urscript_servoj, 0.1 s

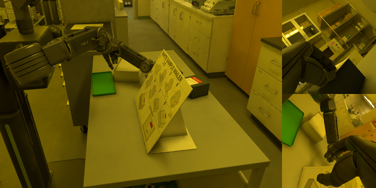R joints 137 65 -120 130 110 -42 -13, 420 -132 241, 24 7 -97, 32 94 15, 34, tips 13 16 105, 19 63 105, 6 63 105, -8 34 55, -18 33 50. L joints 82 7 -115 45 111 19 -7, 766 -35 84, 62 -42 -67, -56 37 -74, 0, tips 12 -35 103, 18 -43 104, 6 -47 106, -8 -35 51, -18 -34 46. Torso joints 695. Base. Camera 398 -1097 621, 13 86 -49, 99 -16 -2
servoj([2.3994, 1.1267, -2.1002, 2.2770, 1.9267, -0.7269, -0.2263]) # right
rq_move(147) # right
set_thumb([0.013, 0.016, 0.105]) # right
set_index([0.019, 0.063, 0.105]) # right
set_middle([0.006, 0.063, 0.105]) # right
set_ring([-0.008, 0.034, 0.055]) # right
set_little([-0.018, 0.033, 0.050]) # right
servoj([1.4356, 0.1303, -2.0000, 0.7853, 1.9380, 0.3284, -0.1267]) # left
rq_move(255) # left
set_thumb([0.012, -0.035, 0.103]) # left
set_index([0.018, -0.043, 0.104]) # left
set_middle([0.006, -0.047, 0.106]) # left
set_ring([-0.008, -0.035, 0.051]) # left
set_little([-0.018, -0.034, 0.046]) # left
set_torso([0.695])
set_base([0.000, 0.000, 0.0000])

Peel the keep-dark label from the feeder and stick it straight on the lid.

servoj([2.4046, 1.1271, -2.0994, 2.2835, 1.9231, -0.7278, -0.2178]) # right
servoj([1.5117, 0.2217, -2.0129, 0.9744, 2.1755, 0.3439, -0.3535]) # left
set_thumb([0.016, -0.051, 0.095]) # left
set_index([0.017, -0.034, 0.100]) # left
set_middle([0.004, -0.032, 0.098]) # left
set_ring([-0.008, -0.035, 0.050]) # left
set_little([-0.018, -0.034, 0.045]) # left
set_base([0.000, 0.000, 0.0006])
